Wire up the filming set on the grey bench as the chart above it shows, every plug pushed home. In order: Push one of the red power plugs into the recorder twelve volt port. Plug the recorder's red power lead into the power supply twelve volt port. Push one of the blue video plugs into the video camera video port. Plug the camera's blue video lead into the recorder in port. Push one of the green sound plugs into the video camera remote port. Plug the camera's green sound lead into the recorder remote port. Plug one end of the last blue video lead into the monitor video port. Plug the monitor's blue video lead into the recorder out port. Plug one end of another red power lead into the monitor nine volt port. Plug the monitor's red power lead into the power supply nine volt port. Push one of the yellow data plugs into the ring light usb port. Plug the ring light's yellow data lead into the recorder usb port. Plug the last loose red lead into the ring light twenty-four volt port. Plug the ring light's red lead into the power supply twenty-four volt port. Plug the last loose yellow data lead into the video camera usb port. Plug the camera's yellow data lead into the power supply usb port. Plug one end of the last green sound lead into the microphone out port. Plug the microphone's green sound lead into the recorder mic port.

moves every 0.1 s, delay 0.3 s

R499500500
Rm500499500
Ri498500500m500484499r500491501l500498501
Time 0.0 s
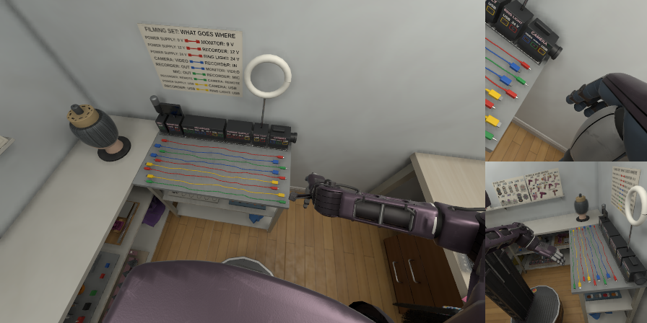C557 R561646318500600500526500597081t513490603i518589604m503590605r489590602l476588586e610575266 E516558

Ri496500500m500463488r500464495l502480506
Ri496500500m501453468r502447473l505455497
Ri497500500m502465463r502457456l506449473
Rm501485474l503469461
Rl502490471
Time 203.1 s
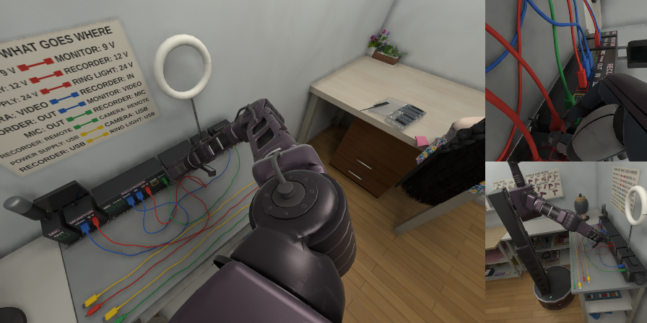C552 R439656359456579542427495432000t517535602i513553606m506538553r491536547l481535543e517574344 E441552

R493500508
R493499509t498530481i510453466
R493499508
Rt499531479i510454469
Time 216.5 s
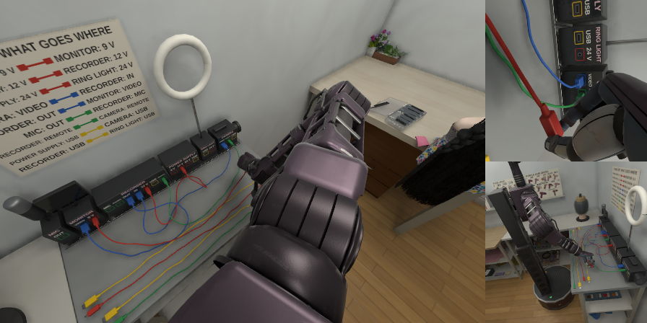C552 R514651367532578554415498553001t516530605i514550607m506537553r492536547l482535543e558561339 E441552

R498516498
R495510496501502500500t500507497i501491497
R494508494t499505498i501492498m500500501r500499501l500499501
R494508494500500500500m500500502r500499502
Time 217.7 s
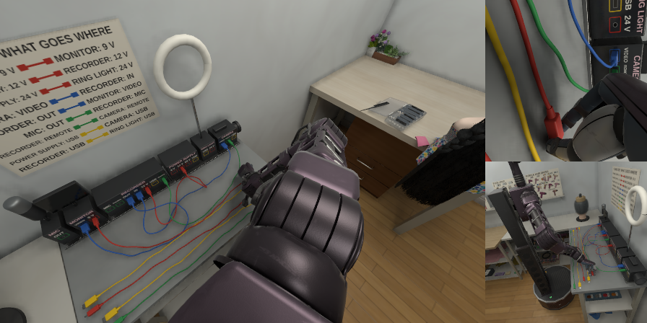C552 R515668368543577548427497569003t514529605i513551607m506537555r492535549l482535545e554580335 E441552

Rt499491499i500501499m500500506r500499505l500499503
Rm500500505r500500503
Rt499498500r499500503l500500501
Rt499503501r500500502l500500501
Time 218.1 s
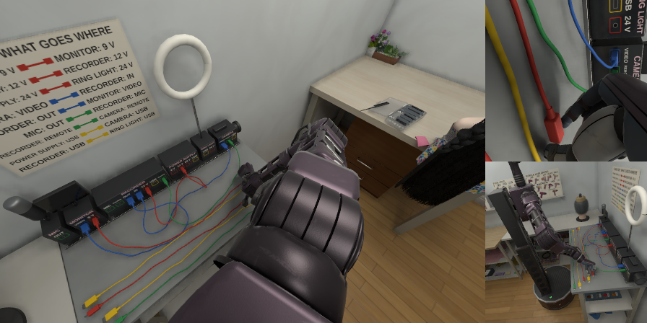C552 R515668368542577548427497569013t514521605i513558606m506536557r492535550l482534545e554580335 E441552

R500492499t500505501m499501501r500500502l500500501
R499484499l500500501
R497476496t500503500r500499501l501499502
R496471494
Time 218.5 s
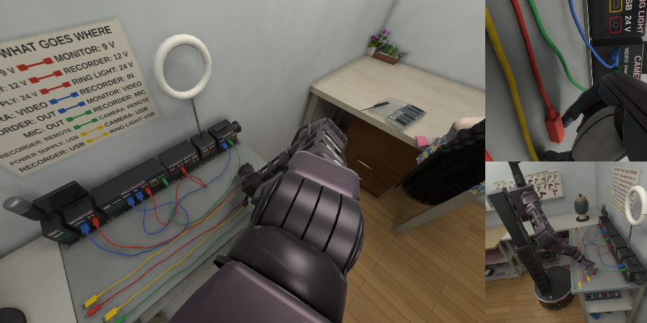C552 R515668368542577548427497569017t513517604i513557605m506536561r492535554l482534547e554580334 E441552

R495467492
R494466490
R494469490
R494474492
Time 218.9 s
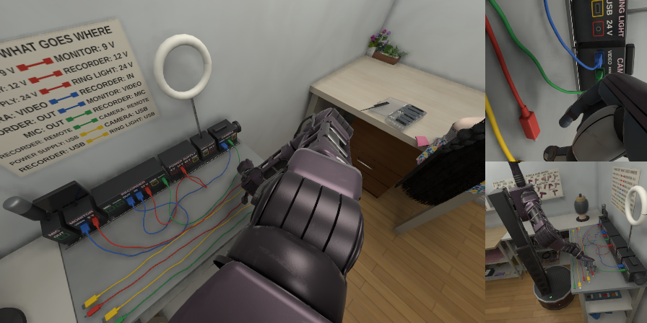C552 R514660367542577548427497569013t513522605i513557605m505537562r492534555l482533549e556573337 E441552

R497484496
R499494498
hold
R499500499
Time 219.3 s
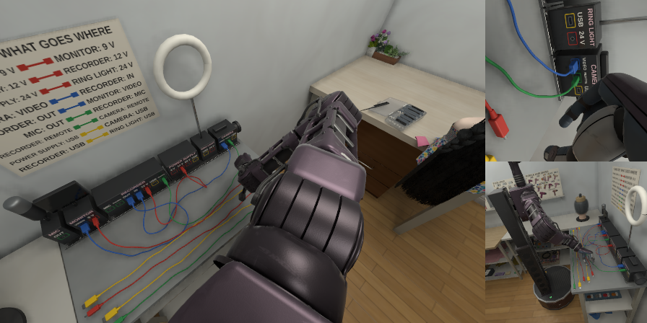C552 R512646363542577548427497569012t513522605i513557605m505537562r492534555l482533550e557564339 E441552

hold
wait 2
R499500500
hold
hold
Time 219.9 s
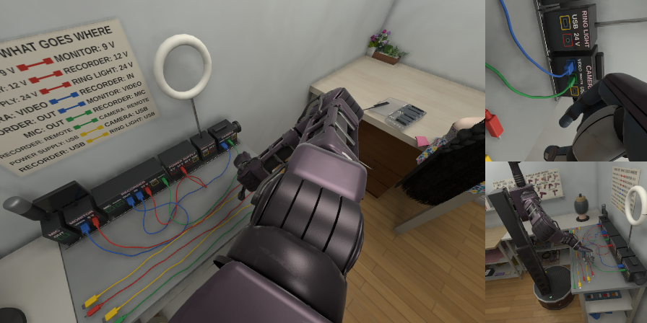C552 R512644363542577548427497569012t513522605i513557605m505537562r492534555l482533550e557563339 E441552

hold
R499511501500501500500
R498524503
R498535505500502499500
R498540505500502500500
R498536503500502500500
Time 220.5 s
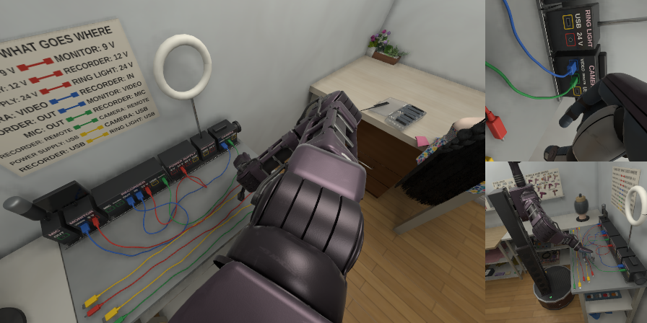C552 R511648363543577548428497569012t513522605i513557605m505537562r492534555l482533550e557565339 E441552

R498528500
R499520499
R500514499t500505500i500496500
R500508499
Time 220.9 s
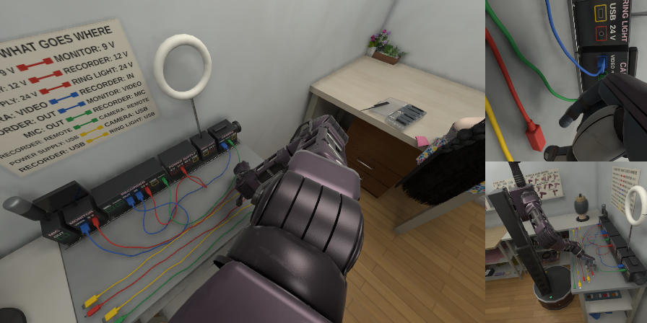C552 R511663365545577546430498571012t513522605i513557605m505537562r492534555l482533550e554578335 E441552

R499503500t500505500i500496500
Rt501505500i500496500
Rt501506500i500495500
Rt501506500i500495500
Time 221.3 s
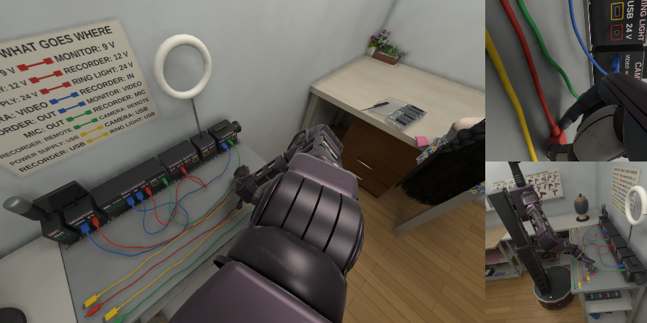C552 R511668365545577546430498571008t511525605i513555605m505537562r492534555l482533550e553583333 E441552

R500501499t502506500i501494500
Rt502505499i501495499
Rt502509497i501491497m500500498r500501498l500501499
Rt502510496i502489496m500500497r500500497l500500498
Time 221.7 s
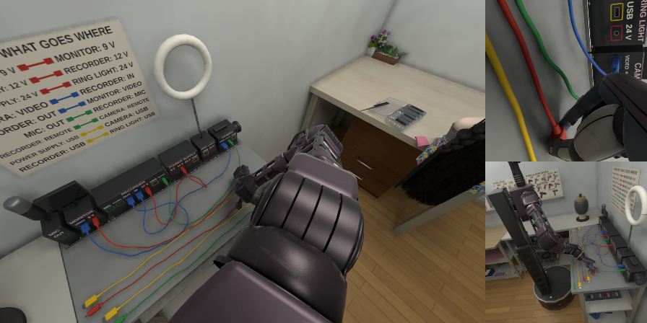C552 R510668365544577546430497571003t511529605i513552606m505537562r492534555l482533550e553584333 E441552

Rt502511496i502488496
Rt502512496m500500497r500500498l501500498
R500496499500500500500t502514496i502485495r500500498l501501498
R500486498m500500497r500500498
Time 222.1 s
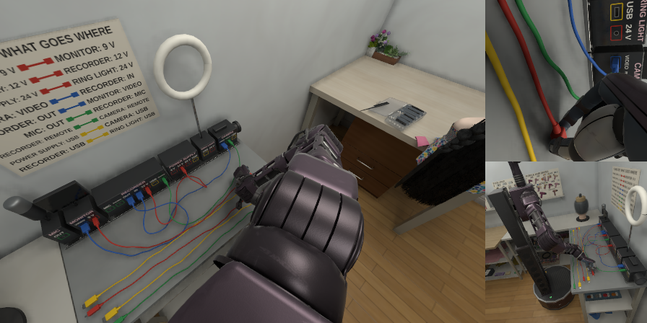C552 R511668365544577547430497571001t511530605i513552606m505537560r492534554l482533549e553584333 E441552

R498474497500495500500t502512496i502487496r500500498l500500498
R495466494500489500500t502509497i502491497m500500498r500500498l500500498
R493464492500484500500m500500498r500501498
R491464491500481500500t501510497l500501499
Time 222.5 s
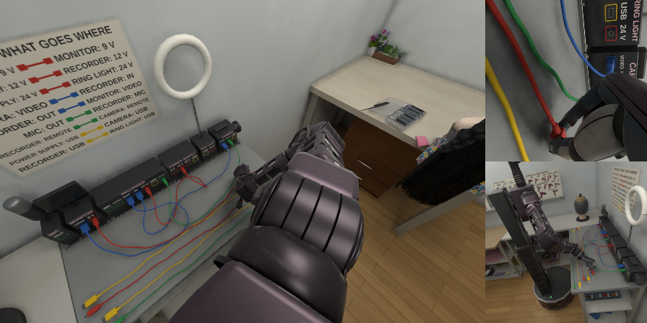C552 R510664365544577547429497571001t511530605i513551606m505537557r492534551l483534546e553582334 E441552

R488469491500481500500t501512497i501489497
R483475491500481500500t501513496i501488496m500500498r499501499l500501499
R477483491500480500500t502514495i502486495
R471489491500480500500t502512496i502487496r500501499
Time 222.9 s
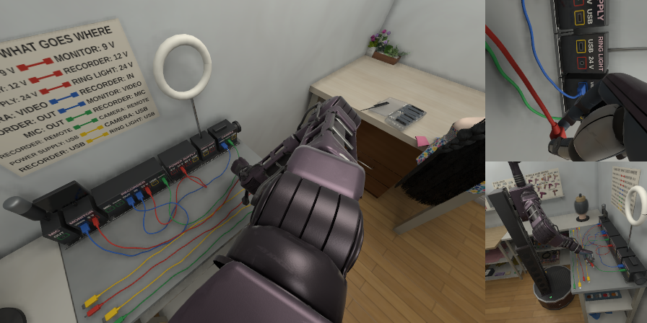C552 R508651362533577555416497555002t512530605i514551606m505537555r492534549l482534544e557567338 E441552

R467495491500480500500t502513495i502486495r500501499
R464498490500480500500t502512496i501488496
R463500490500481500500t503513496i502487496
R462501491500481500500t503515495i503485495
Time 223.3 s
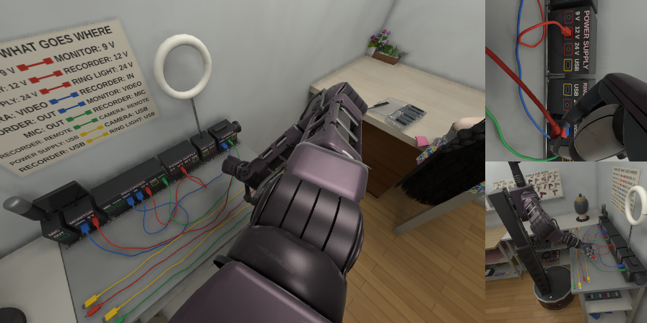C552 R496643358514577563403497525001t511530605i513551606m505537553r492535548l482535543e557560340 E441552

R462501491500480500500
R463501490500480500500
R463501490500480501500e487511503
R463501491499480501500
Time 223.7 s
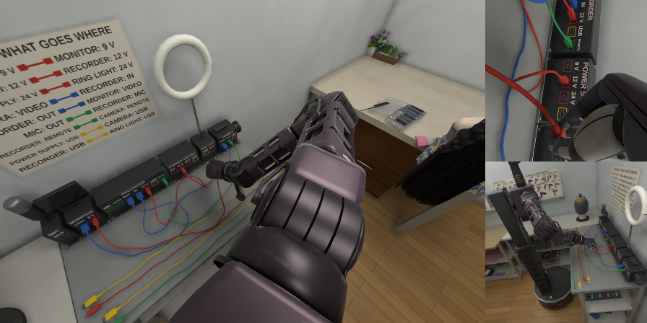C552 R480643354496577564400498497001t512530605i514551606m505537553r492536548l482535543e556565339 E441552

R462501492499480500500
R464503492500481500500
R464506495500481500500
R466512499500481500500
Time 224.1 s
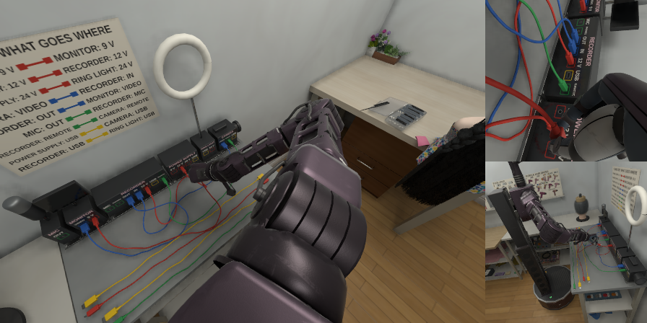C552 R464644350478577560405497468001t511530605i515550606m505537553r492536548l482535543e550570340 E441552

R471518506500482500500
R479524511500485500500
R485522514500490500500
R489516513500494500500
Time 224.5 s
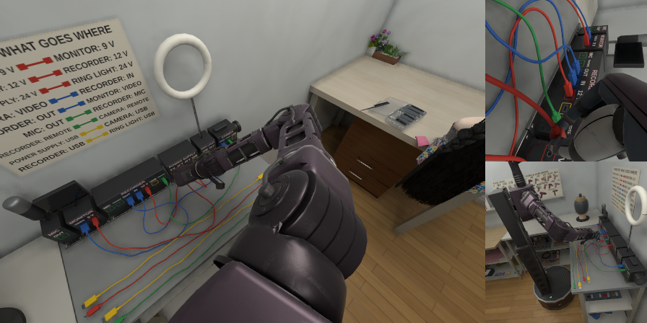C552 R449648348462577552418498444001t511530605i515550606m505537553r492536548l482535543e540575342 E441552

R492509509500497500500t504513496i500487495
Rt504509498i500491497
R499500500t504508498i500492498m500500501r500500501
Rt502509498i501493498m500500502l500500501
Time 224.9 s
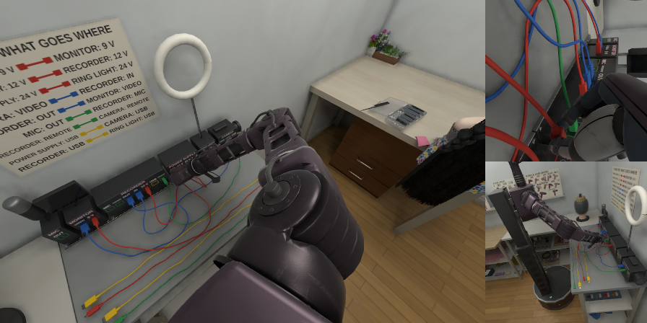C552 R443656354455577546426497433001t511530605i515550606m505537553r492536548l482535543e529578342 E441552

Rt501509497r500499502
Rt500509497m500500502l500499501
hold
R501500499
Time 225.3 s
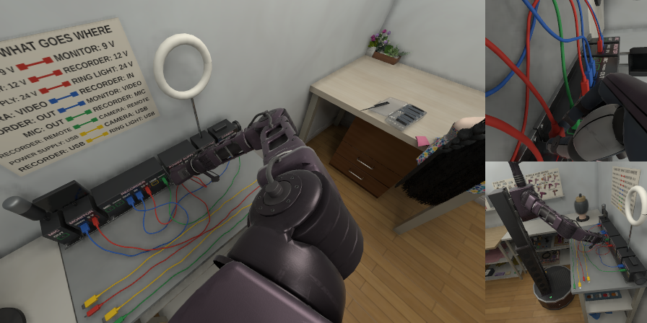C552 R442656355455577546426497433002t514530605i513551606m505537554r492536548l482535544e527578342 E441552

hold
hold
hold
R499499501500497499500
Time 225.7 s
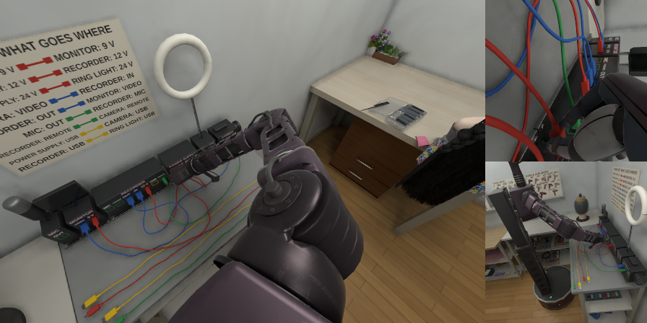C552 R442656355455577546426497433002t513530605i513551606m505537556r492535550l482534545e527578342 E441552

R497498504500495499500
R496498505500496499500t500508498i502491497l500500501
R497499504500498499500
R497499503
R497499502
